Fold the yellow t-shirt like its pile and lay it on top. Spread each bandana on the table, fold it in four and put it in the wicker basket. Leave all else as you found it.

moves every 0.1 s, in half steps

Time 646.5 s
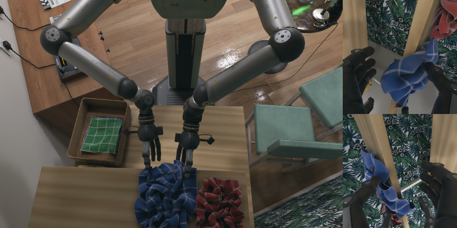C568 R479726292507550414511586551073t500454645i523545647m500545647r477545646e404659383 L511725284486550415510415448090t500555645i523447646m500447646r477447646e585644362

R502498492 L504490476
R500498490 L504488478
R500498492 L506486480
R502502496 L504486484
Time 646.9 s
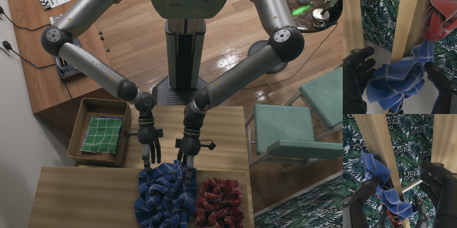C568 R479726289507550414511586551073t500454645i523545647m500545647r477545646e405659382 L512723279485550415510415448090t500555645i523447646m500447646r477447646e585643362

R502506498 L504484486
R502510500 L504484490
R502512502 L504484494
R502514502 L504486498
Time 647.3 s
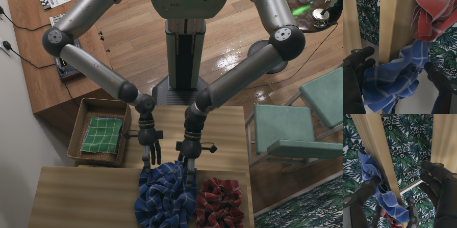C568 R479728289506550414511586551073t500454645i523545647m500545647r477545646e406660382 L512720275485550415510415448090t500555645i523447646m500447646r477447646e585642362

R502512502 L504488502
R502508502 L502490504
R502506502 L502490506
L504492510
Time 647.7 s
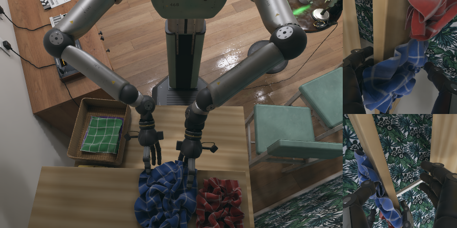C568 R479730289507550414511586550074t500453645i523545647m500545647r477545646e406661381 L513718275485550415510415448090t500555645i523447646m500447646r477447646e586641362

R500502504 L506496514e500496500
L508498518e502496500
L508498520e506496502
Rt500503501 L508496520
